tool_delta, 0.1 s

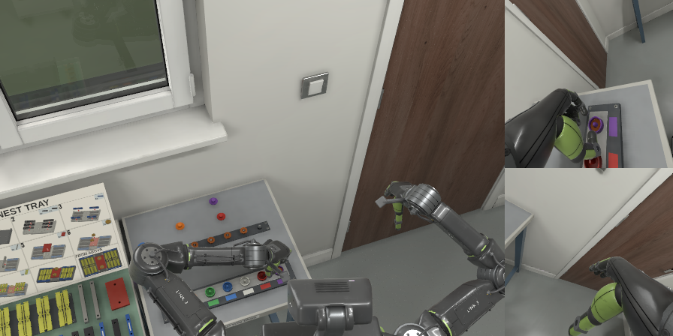R 415 1368 932, 0 100 0, -8 0 100, 96, tips 15 -12 123, 21 106 124, 4 106 125, -13 107 122, -28 104 102. L 84 1580 856, 0 100 0, -65 0 -76, 18, tips 17 -24 108, 17 -69 108, 6 -44 68, -10 -41 60, -22 -40 54. Base. Camera 2406, 0 78 62, 100 0 0

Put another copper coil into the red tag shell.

R500500500 L475494489500500494502t500501500i500499499m500500505r500501504l500501503 B500500500
